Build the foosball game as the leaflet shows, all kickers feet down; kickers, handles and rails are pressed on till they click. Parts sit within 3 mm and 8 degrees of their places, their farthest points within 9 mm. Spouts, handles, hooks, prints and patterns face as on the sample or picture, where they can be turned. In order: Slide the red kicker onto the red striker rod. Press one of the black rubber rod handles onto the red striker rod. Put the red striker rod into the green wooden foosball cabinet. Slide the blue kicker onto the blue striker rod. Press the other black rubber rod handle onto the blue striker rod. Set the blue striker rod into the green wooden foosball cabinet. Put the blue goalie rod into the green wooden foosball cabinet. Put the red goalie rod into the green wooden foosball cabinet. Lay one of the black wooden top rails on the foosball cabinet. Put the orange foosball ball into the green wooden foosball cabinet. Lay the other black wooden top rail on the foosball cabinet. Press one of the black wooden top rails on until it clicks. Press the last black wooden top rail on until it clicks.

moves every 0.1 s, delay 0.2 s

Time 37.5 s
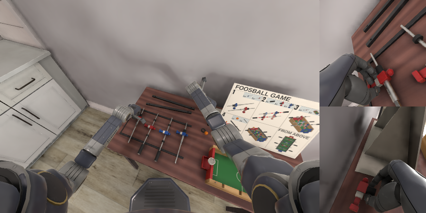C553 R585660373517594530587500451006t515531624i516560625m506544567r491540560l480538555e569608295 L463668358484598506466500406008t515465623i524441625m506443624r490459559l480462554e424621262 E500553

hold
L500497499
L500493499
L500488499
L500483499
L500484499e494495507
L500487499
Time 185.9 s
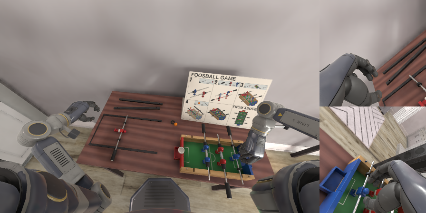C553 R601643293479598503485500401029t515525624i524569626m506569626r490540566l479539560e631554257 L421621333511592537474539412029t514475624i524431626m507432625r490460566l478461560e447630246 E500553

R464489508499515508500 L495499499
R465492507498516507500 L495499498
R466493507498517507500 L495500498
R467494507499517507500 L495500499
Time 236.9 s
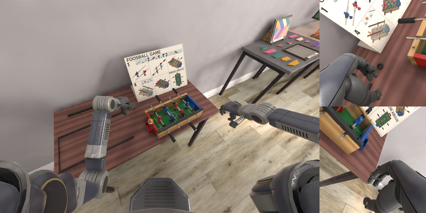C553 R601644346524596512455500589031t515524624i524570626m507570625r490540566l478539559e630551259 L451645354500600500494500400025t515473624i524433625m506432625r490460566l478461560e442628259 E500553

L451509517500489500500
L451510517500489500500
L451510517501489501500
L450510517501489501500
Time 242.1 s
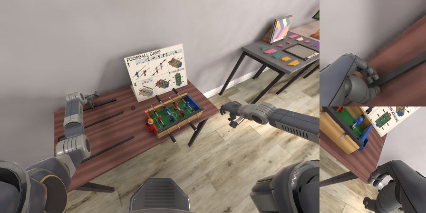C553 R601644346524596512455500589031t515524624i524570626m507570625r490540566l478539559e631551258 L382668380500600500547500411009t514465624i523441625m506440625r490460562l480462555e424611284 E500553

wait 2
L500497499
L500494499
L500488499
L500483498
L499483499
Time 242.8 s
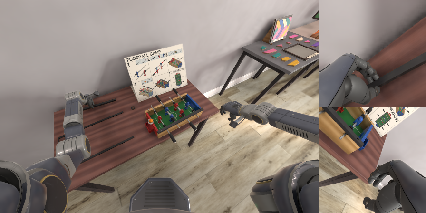C553 R601644346524596512455500589031t515524624i524570626m507570625r490540566l478539559e631551258 L382666380500600500546500411009t514465624i523441625m506440625r490460562l480462555e424611284 E500553

L500487499e495497500
L500492499
hold
hold
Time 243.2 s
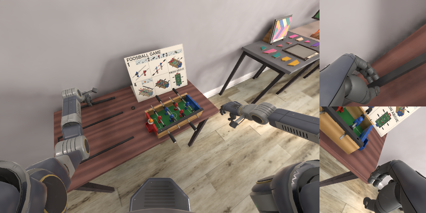C553 R601644346524596512455500589031t515524624i524570626m507570625r490540566l478539559e631551258 L382660379500600500546500411009t514465624i523441625m506440625r490460562l480462555e423611284 E500553

L506497498
L513494497
L523492495
L533488494
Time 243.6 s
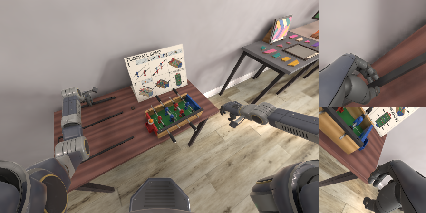C553 R601644346524596512455501589031t515524624i524570626m507570625r490540566l478539559e631552258 L384659379500600500547500412009t514465624i523441625m506440625r490460562l480462555e424611283 E500553

L542486492501500499500
L547485491
L549485492500500499500
L549486494500500499500
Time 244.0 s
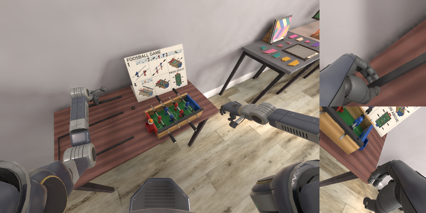C553 R601644346524596512455500589031t515524624i524570626m507570625r490540566l478539559e631552258 L399654377500600501547501412009t514465624i523441625m506440625r490460562l480462555e429617279 E500553

L550487494
L551489495500500499500
L551490497500499499500
L551491498500499499500
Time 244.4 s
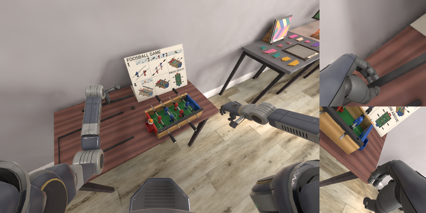C553 R601644346524596512455500589031t515524624i524570626m507570625r490540566l478539559e630552258 L422648374501600502547501412009t514465624i523441625m506440625r490460562l480462555e436621275 E500553

L551493499500499499500
L551495500500499500500
L551496502500498500500
L551497503
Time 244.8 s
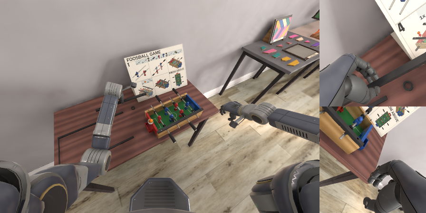C553 R601644346524596512455500589031t515524624i524570626m507570625r490540566l478539559e630552258 L445645374502600502548501413009t514465624i523441625m506440625r490460562l480462555e442621276 E500553

L551497503500499500500e513491517
L551497503500499500500
L551497503500498500500
L551496503
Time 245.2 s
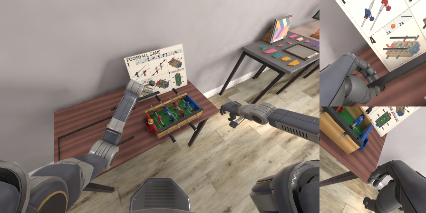C553 R601645346524596512455500589031t515524624i524570626m507570625r490540566l478539559e630552258 L468644376501600502551501414009t514465624i523441625m506440625r490460562l480462555e449619282 E500553

L551496503500499499500
L550496503
L550495502500499500500
L549495501500499500500
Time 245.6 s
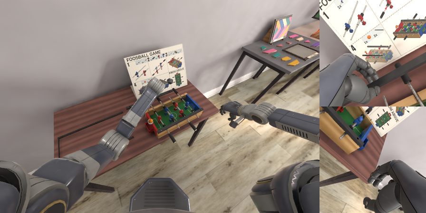C553 R601644346524596512455500589031t515524624i524570626m507570625r490540566l478539559e630551258 L491643378502600502553501415009t514465624i523441625m506440625r490460562l480462555e459613290 E500553

L542498501
L533503500500500499500
L521508499
L511510499
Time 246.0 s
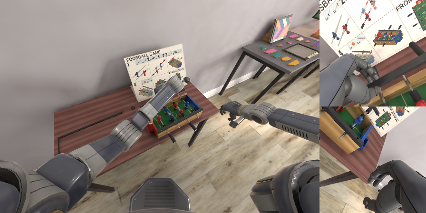C553 R601644346524596512455500589031t515524624i524570626m507570625r490540566l478539559e630552258 L511642379501600502553501415009t514465624i523441625m506440625r490460562l480462555e471604296 E500553

L504509500
L501506499
L499503499
hold
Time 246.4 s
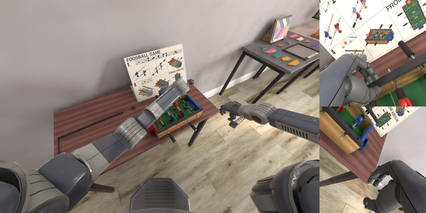C553 R601644346524596512455500589031t515524624i524570626m507570625r490540566l478539559e630552258 L516646379502600501553500415009t514465624i523441625m506440625r490460562l480462555e476601296 E500553

hold
L498499499500499500500
hold
hold
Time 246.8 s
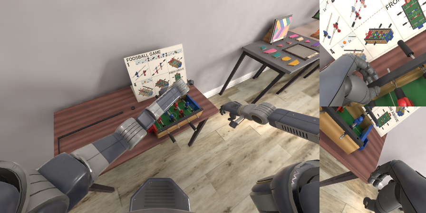C553 R601644346524596512455500589031t515524624i524570626m507570625r490540566l478539559e630552258 L516647379502600502554500416009t514465624i523441625m506440625r490460562l480462555e477601296 E500553

hold
hold
hold
L498498498
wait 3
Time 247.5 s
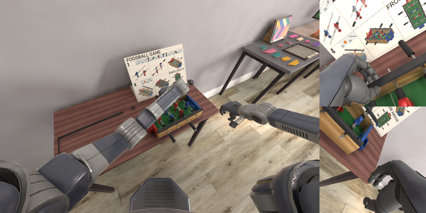C553 R601644346524596512455500589031t515524624i524570626m507570625r490540566l478539559e630552258 L516647379502600502554500416009t514465624i523441625m506440625r490460562l480462555e477601296 E500553

L499500499
L499501499
L499502499
L499504499
L499505499
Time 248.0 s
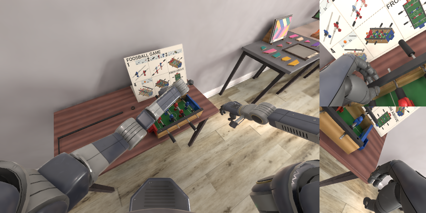C553 R601644346524596512455500589031t515524624i524570626m507570625r490540566l478539559e630552258 L516647379502600501554500416009t514465624i523441625m506440625r490460562l480462555e477601296 E500553

L499505498
L499504498
L499503499
hold
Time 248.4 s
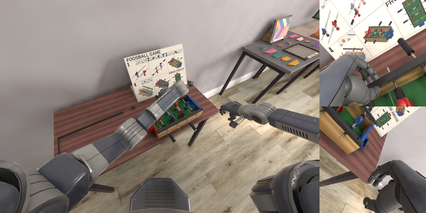C553 R601644346524596512455500589031t515524624i524570626m507570625r490540566l478539559e630552258 L516649379502600501554500416009t514465624i523441625m506440625r490460562l480462555e477601296 E500553

hold
L499499499
hold
Lt503479492i498511496m499509496l499500500
Lt501493498i499504499m500503499l499500500
Lt500501500i500499500m500499500l501500500
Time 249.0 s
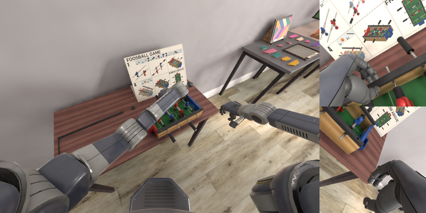C553 R601644346524596512455500589031t515524624i524570626m507570625r490540566l478539559e630552258 L516650379502600502554500416010t514465624i523441625m506440625r490460562l479462555e477601296 E500553

Lt500502500i500498500m500498500l501500500
Lt500503500i500497500m500497500
Lt500503500i500496500m500496500
Lt501505500i500495500m500495500r500500502l500500501
Lt501503500m500498500l500499503
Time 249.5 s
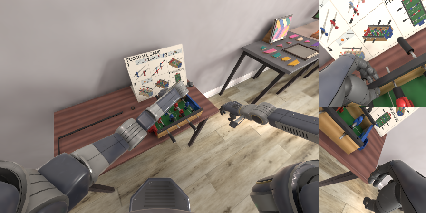C553 R601644346524596512455500589031t515524624i524570626m507570625r490540566l478539559e630552258 L516650379502600501554500416016t513469624i523439626m506437625r490460562l479462555e477601296 E500553

Lm500499500r500500502l500500503
Lt501500500i501499500r500500502
Ll500500501
Ll500499501
hold
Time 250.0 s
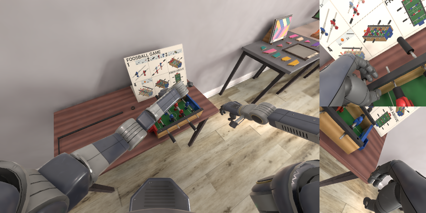C553 R601644346524596512455500589031t515524624i524570626m507570625r490540566l478539559e630552258 L516650379502600501554500416023t515472624i524434626m506434625r490460565l479462558e477601296 E500553

Ll500499501
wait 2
L499497499l500500501
L499493499
L499488499
L498484498
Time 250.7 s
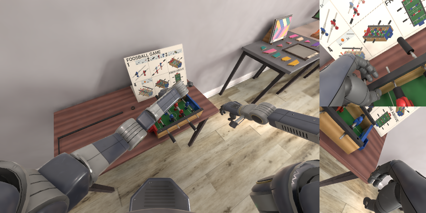C553 R601644346524596512455500589031t515524624i524570626m507570625r490540566l478539559e630552258 L516650379502600501554500416023t515472624i524434626m506434625r490460566l478461559e477601296 E500553

L498480498
L498479498
L499482499
L499487499
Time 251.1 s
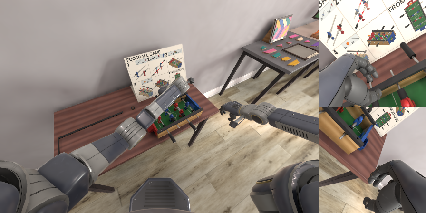C553 R601644346524596512455500589031t515524624i524570626m507570625r490540566l478539559e630552258 L516642379502600502554500416023t515472624i524434626m506434625r490460566l478461560e476601297 E500553

L499493499
hold
hold
R494499503500500501500t500504500i500495500m500497500 L497499497t500496500i500505500m500503500
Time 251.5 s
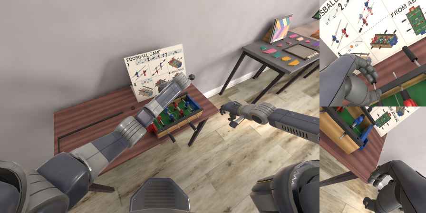C553 R601644346524596512455500589031t515524624i524570626m507570625r490540566l478539559e630552258 L516638379502600501554500416023t515472624i524434626m506434625r490460566l478461560e476600297 E500553

R488498508t500505500m500496501 L493500495t500495500m500504500
R480498516499500502500i500494500 L487501493500501500500t500495500i500506500m500504500
R473498523498499503500t500504500i500494500m500495500 L483502490t500495500i500506500m500504500
R466497529498499504500t500504500i500494500m500494500e487500539 L479502488500501500500t500496500i500506500m500504500
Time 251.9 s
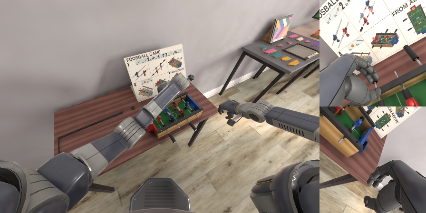C553 R598644349523597511455500589024t515527624i524565626m507567625r490540566l478539559e630552260 L514638378502600502554500416016t515468624i524438626m506437625r490460566l478461560e475601297 E500553

R462497534498499505500i500494500m500494500e483501543 L477502487t500496500i500506500m500504500e481515492
R460497535498499505500t500504500i500494500m500495500e481505542 L476502486500501501500t500496500i500506500m500504500
R460497534498499505500t500504500i500494500m500494500e479507539 L477503486499501501500t500495500i500506500m500504500
R461497534498499505500t500504500i500494500m500494500 L477503486499501501500t500495500m500504500
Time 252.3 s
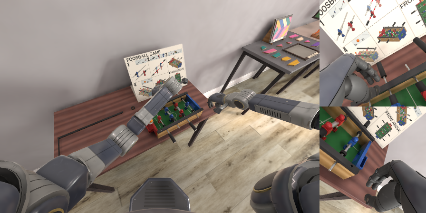C553 R583644362516598508454500589013t515532624i524558626m507560626r490540566l478539559e624553276 L505639373502600502553501415005t515464624i524445626m506442625r490460566l478461560e468608293 E500553

R461497535498499505500t500504500i500495500m500494500 L477502486t500495500m500505500
R460496535498499505500t500504500m500494499 L477502486500501501500m500505500
R460497534498498505500t500504500 L477504487499502501500t500493498i498504499m500502499l501500499
R463499532498498504500t500505500m500498500e467517528 L480505489t501486495i497507497m500505497r500499498l501500498
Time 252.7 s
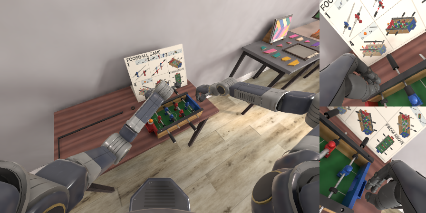C553 R565643378508600504452500588001t515536624i524552626m507553626r490540566l478539559e614557292 L495641367500600501551501414000t515459625i524449626m506447625r490460566l478461560e461614287 E500553

R466501530499499504500t500505500e466515525 L485506491t501486495r500500497l501500497
R473502524499500503500t500503499i500498499m499499500 L490507493t501491497i499504498m500503499
R481504516500500502500t501513495i498493497m499493497r500500498l501500499 L494507496t501497499i500502499m500500499r500500497l501500497
R489505508t502522490i497489495m499489494r500500497l501500497 L498505498m500501500r500500497
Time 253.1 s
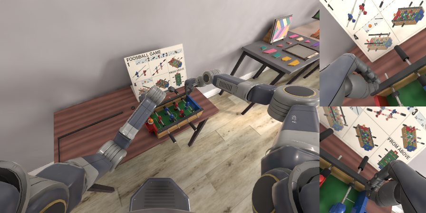C553 R549643392502600501450500587000t515541625i524551626m507551626r490540566l478539559e600565304 L488643363500600500550500413000t514456624i523450626m506448625r490460563l479461558e456619281 E500553

R495505503500500501500t502519492i497491496m499491495 L499503498m500500499l500499498
Rt501509497i499496498m499496498r500500497l501500497 Lt500497499m500501500r499499498
Rt500501500i500499500m499500500r500500497l501500498 L500500499
Ri500499500l500500498 Lt501497499r500499500
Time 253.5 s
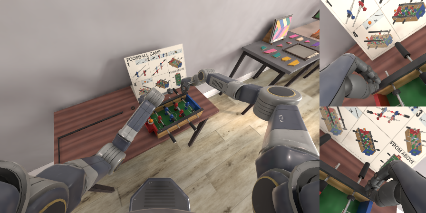C553 R545646396500600500450500587000t515543623i524549625m506549625r490540563l479539557e593569308 L487645362500600500550500413000t515457624i524449626m506447625r491460561l479461555e456620279 E500553

Rt500501499r500501498l500501498
hold
Rm499499499
R500499498
R501499498l500500501
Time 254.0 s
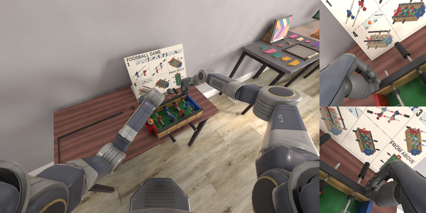C553 R545645396500600500450500587000t515541624i524550626m506550625r490541560l479540554e593569308 L487645362500600500550500413000t515457624i524449626m506447625r490459560l479460555e456620279 E500553

Rm500499500
Rt500503500i499498499r500500501
R499499499
Rm501499499
R499500499 L499502499500501500500
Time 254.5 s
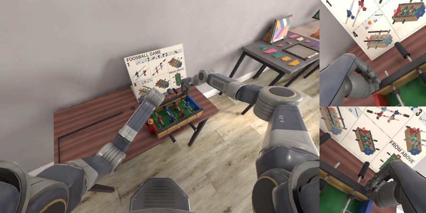C553 R545645395500600500450500587000t515541624i524550625m505550625r490541560l479540555e593569308 L487645362500600500550500413000t515457624i524449626m506447625r490459560l479460555e456620279 E500553

R498504498 L499505500
R498506498 L500506500
R499506499 L500506499
R499505499501500500500t500503499 L499506499
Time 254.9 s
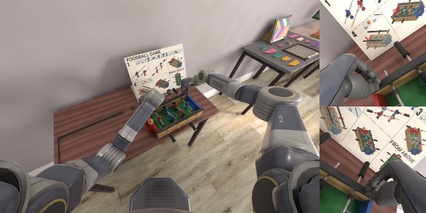C553 R545646396500600500450500587000t515542624i524550625m507550625r490541561l479540555e593570308 L487646362500600500549500413000t515457624i524449626m506447625r490459560l479460555e455620279 E500553

R499507498 L499508499i499506498
R499510498 L499511499t501493498i499507498m500503499
R500513499 L499514499
R500514499t501503499i500498500m499497500 L499515499
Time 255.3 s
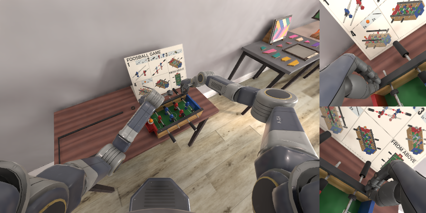C553 R545648396499600501450499587000t515541624i523549625m507550625r490541561l479540555e592572308 L487648363500600501549501413000t515457624i524450625m506447625r490459560l479460555e455621279 E500553

Rt501507498i499495499m499496499 L499515499498500500500
R500510498r500501499 L499511500
R501504498 L499505500
R501498498l500500499e502493502 L499499499
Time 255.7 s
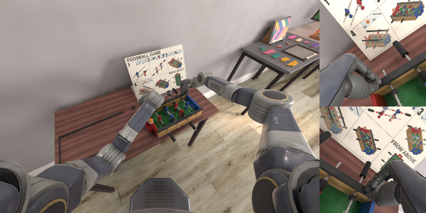C552 R545649398499600502451498587000t514540624i523548625m506549625r490541561l479540555e591573310 L487649365500600502549501413000t514456624i525452625m507448625r490459560l479460555e456621281 E500553

R502491498 L499492498r499500499
R502488498t501504499i500501500m500500499 L499489497
R501491497500500500500r500499502l501500501 Lt501496499i498499500m500501500r500500501l500500501
Rt501505498m500499499l501499502 Lr500500502l500500502
